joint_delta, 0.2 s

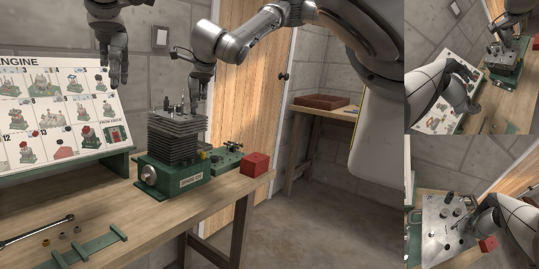R joints 100 41 -99 119 70 -92 142, 609 -71 255, 0 2 -100, 75 -66 -1, 2, tips 16 38 134, 17 63 134, 7 49 68, -11 47 60. L joints 123 76 -124 129 76 -30 49, 594 195 353, 0 0 -100, -81 58 0, 66, tips 12 -10 134, 26 -92 135, 7 -92 135, -11 -44 71. Torso joints 691. Base. Camera 42 512 422, 64 -71 -29, -73 -68 6

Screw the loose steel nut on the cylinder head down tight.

R511466504458572456580498t500501499i500499499m500500500r500500500 L499499500500498500502501t500500500i500500500m500500500r500500500 B500500500
